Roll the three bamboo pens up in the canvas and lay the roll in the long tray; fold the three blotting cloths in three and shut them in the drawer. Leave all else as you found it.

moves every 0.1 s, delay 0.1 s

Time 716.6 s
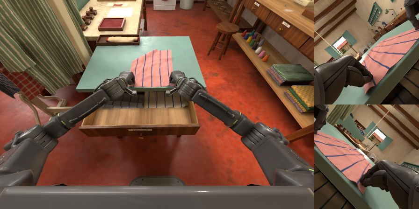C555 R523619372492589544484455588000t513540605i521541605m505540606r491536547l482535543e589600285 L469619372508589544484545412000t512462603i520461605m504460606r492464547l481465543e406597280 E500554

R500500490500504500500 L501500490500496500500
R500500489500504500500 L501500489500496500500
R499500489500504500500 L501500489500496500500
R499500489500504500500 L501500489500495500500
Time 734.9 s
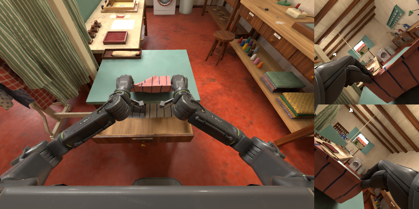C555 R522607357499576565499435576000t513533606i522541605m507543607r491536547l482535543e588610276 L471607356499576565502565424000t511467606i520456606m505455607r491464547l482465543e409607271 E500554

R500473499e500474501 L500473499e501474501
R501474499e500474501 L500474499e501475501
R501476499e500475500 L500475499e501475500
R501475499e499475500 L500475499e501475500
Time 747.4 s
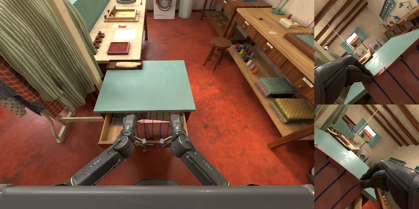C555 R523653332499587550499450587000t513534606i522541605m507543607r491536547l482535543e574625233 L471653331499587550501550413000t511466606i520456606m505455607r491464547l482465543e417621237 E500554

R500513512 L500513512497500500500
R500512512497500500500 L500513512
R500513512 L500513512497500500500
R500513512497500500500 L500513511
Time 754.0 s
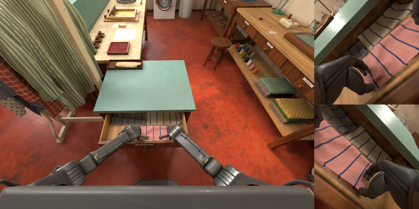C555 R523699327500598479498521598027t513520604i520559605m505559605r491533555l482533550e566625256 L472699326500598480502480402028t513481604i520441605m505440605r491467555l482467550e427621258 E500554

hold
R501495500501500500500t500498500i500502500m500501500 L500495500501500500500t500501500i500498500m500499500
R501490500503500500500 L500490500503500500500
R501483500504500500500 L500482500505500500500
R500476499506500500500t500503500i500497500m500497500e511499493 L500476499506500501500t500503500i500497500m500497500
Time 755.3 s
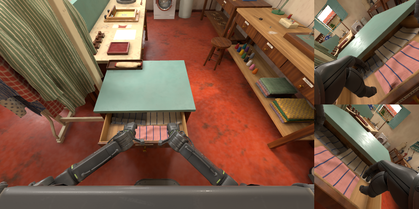C555 R520673323499599513496487599016t513526604i520555605m505555605r491533555l482533550e575625241 L468672322500599511501511401046t512490604i520432605m506431605r491467555l482467550e412618245 E500554

R488484481521496502500t500504500i500496500m500496500 L487486479516503499500t500517500i500483500m500484500
R486488479520495503500t500504500i500496500m500495500 L487490476515504499500t500515499i500486499m500485500
R484490478520496503500t500504500i500496500m500495500 L486491473515505499500
R482491477520496503500t500504500i500496500m500495500 L486492471515505499500
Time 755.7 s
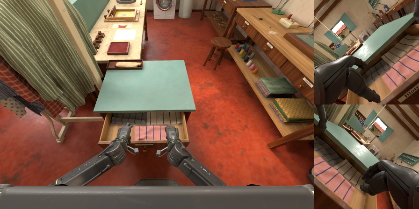C555 R517666319497594533493466594010t513529604i520551605m505551605r491533555l482533550e576624230 L464666317501596527499527404076t512505605i520416605m506417605r491467555l482467550e406614234 E500554

R480492476520496503500t500504500i500495500m500495500 L485493469515505499500
R479493474520495502500t500504500i500495500m500495500 L484495467515504499500e486480465
R478495473520495502500t500504500i500495500 L484496465515504499500
R477496473520495503500t500503499i499498499m500498499 L484497462515505499500
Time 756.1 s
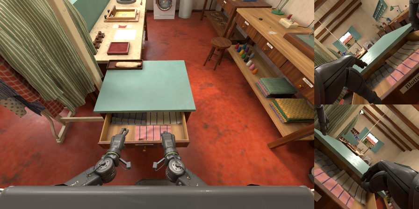C555 R510662311491582557490443581000t513534604i520545605m505544605r491533555l482533550e573624220 L459663307504589545494545411081t512510603i520414605m506410605r491467555l482467550e400608222 E500554

R475497472520495503500t500508497i499496498m500496497r500501499l500500499 L483498460514505499500
R474498472520495503500m500496498r500500497l501500498 L483500459514505500500
R476499475518495503500t500505499i500498500m500497499 L485501464512504499500
R481499480514496502500t500504499r500500498l501500498 L488501470510503499500
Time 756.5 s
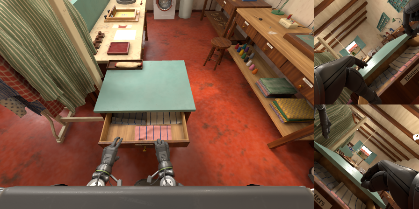C555 R501661302485566573488425565000t513536604i520543605m506542605r491534554l482533549e572623219 L453661294508580559490560421081t512510603i520414605m506410605r491467555l482467550e396600213 E500554

R489500488508498502500r500501498 L493501481506502499500
R495500495504499501500i499498499l500501499 L497500491503501500500
Rl500501499
L501500500
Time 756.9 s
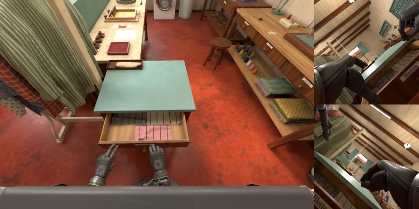C555 R496660297482556581488417554000t513536604i520543605m506542605r491534552l483533547e570624221 L450661287511574566488567427081t512510603i520414605m506410605r491467555l482467550e394596211 E500554

hold
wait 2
R502500500 L501500500
R502501501
hold
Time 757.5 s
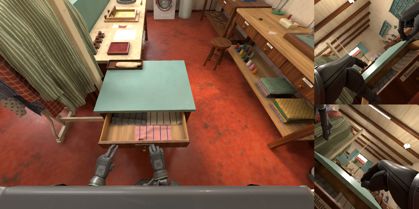C555 R496660297481556581488417554000t513536604i520543605m506542605r491534551l482534546e570624221 L450661287511574566488567427081t512510603i520414605m506410605r491467555l482467550e394596211 E500554

L501500500
hold
L501500500
hold
R501501500 L501501500
R501505500e500506500 L501506500e499506502
R501512500e500513500 L501513500e499513502
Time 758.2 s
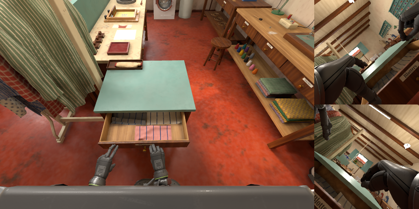C555 R496660297481556581488417554000t513536604i520543605m506542605r491534551l482534546e570624221 L450662287511574566488567427081t512510603i520414605m506410605r491467555l482467550e394596211 E500554

R501520500e500521499 L501520500e499521501
R501527500e500525500 L501526501e501526500
R501533500e498527502 L501532501e503530500
R501531500e499527502 L501531500e502529501
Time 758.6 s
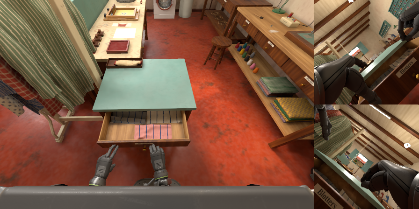C555 R496661297481556581488417554000t513536604i520543605m506542605r491534551l482534546e570624221 L450662287511574566488567427081t512510603i520414605m506410605r491467555l482467550e394597212 E500554

R501528500e499526501 L501528500e501527500
R501524500e501525500 L500524500e499525500
R501525500m499498499e500525500 L500524500e499525500
R500525500e500526500 L500525500e500525500
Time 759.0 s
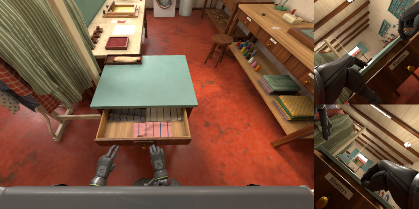C555 R497662297481556581488417554000t513536604i520543605m506542605r491534551l482534546e570625222 L450663287511574566488567427081t512510603i520414605m506410605r491467555l482467550e394597212 E500554

R500526500e500526500 L501526500e500526500
R500525500e500526500 L501525500e500526500
R501525500m500497499e501526499 L501524500e499525500
R501526500e500526500 L501526500e500526500
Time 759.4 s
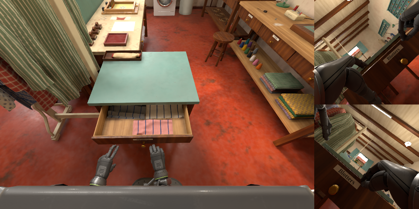C555 R496662297481556581488417554000t513536604i520543605m505542605r491534551l482534546e570625222 L450663287511574566488567427081t512510603i520414605m506410605r491467555l482467550e394597212 E500554

R501526500e500526500 L501526500e500526500
R501526500e500526500 L501526500e500526500
R500524500e501526499 L500523500e499525500
R500520500e502526497 L500520500e497523499
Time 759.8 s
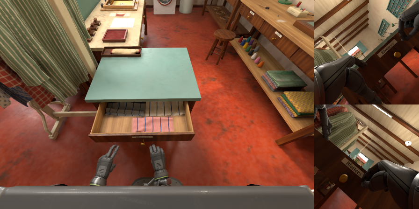C555 R497662297481556581488417554000t513536604i520543605m505542606r491534551l482534546e570625222 L450663287511574566488567427081t512510603i520414605m506410605r491467555l482467550e394597212 E500554

R500513500e502519497 L500513500e497516499
R501506500e502510498
Re501502500
hold
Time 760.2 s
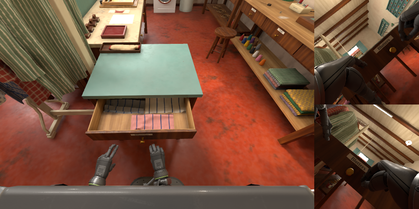C555 R496660297481556581488417554000t513536604i520543605m505542606r491534551l482534546e571624221 L450661287511574566488567427081t512510603i520414605m506410605r491467555l482467550e393596212 E500554

hold
hold
R500500503
R500500507
R500500512
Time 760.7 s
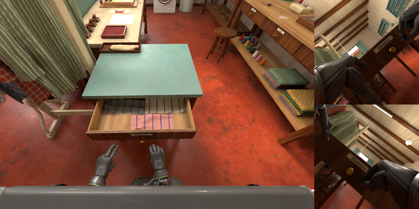C555 R496660297481556581488417554000t513536604i520543605m505542606r491534551l482534546e571624221 L450661287511574566488567427081t512510603i520414605m506410605r491467555l482467550e393596212 E500554

R500500515
R500500515499500500500
R500500514
R501500512
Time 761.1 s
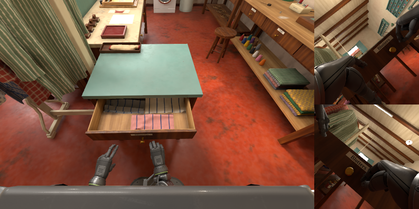C555 R496660302481556581488417554000t513536604i520543605m505542606r491534551l482534546e570625224 L450661287511574566488567427081t512510603i520414605m506410605r491467555l482467550e393596212 E500554

R501500510
R501500508
R500500507
R500500507
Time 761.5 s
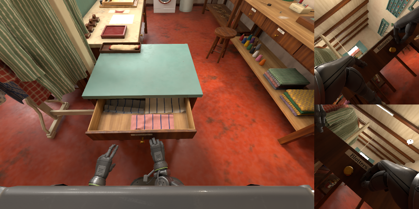C555 R496660306481556581488417555000t513536604i520543605m505542606r491534551l482534546e569626226 L450661287511574566488567427081t512510603i520414605m506410605r491467555l482467550e393596212 E500554

R501500508
R501500509
R501500511m500499499
R501501513t500504498 L501500500
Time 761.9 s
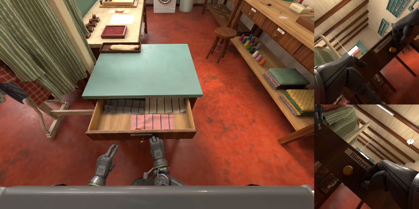C555 R496660308481556581488417555000t513535604i520543605m505540604r491534551l482534546e569626227 L450661287511574566488567427081t512510603i520414605m506410605r491467555l482467550e393596212 E500554

R501501516m500502501
R501501518
R501501518
R501501519i500499500
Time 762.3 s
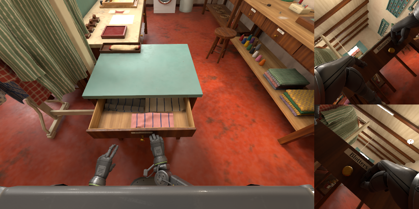C555 R496660312481556581488417555000t513534604i519542605m505538604r491534551l482534546e568626230 L450661287511574566488567427081t512510603i520414605m506410605r491467555l482467550e394596212 E500554

R501501519
R501501520
R502502520
R502502521t501505498m500503501
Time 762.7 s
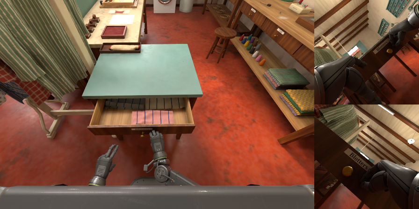C555 R496660317481556581488417554000t513534604i520541605m505538604r491534551l482534546e567627233 L450661287511574566488567427081t512510603i520414605m506410605r491467555l482467550e394596212 E500554

R502501522
R501501523
R501501523
R502501523
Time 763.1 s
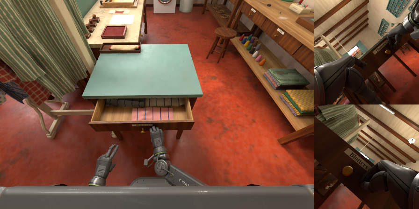C555 R496660322481556581488417554000t513534604i520542605m505538603r491534551l482534546e566627237 L450661287511574566488567427081t512510603i520414605m506410605r491467555l482467550e394596212 E500554

R502501524
R502501525
R502501525
R502501526
